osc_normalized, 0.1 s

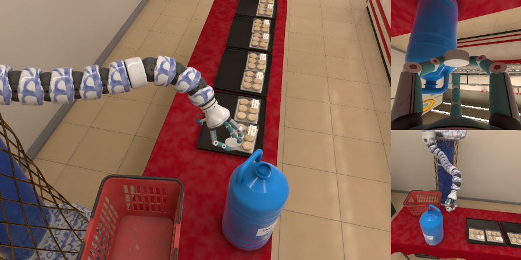R 901 204 356, 65 -23 -73, 61 73 31, 42, tips 0 -33 147, 29 18 147, -17 10 143. Camera 910 -528 1194, -14 66 -74, 97 22 2

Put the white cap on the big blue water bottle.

[0.048, -0.059, 0.122, 0.011, -0.001, -0.027, 0.62, 0.000, 0.000, 0.000, 0.000, 0.000, 0.000, 0.000, 0.000, 0.000]
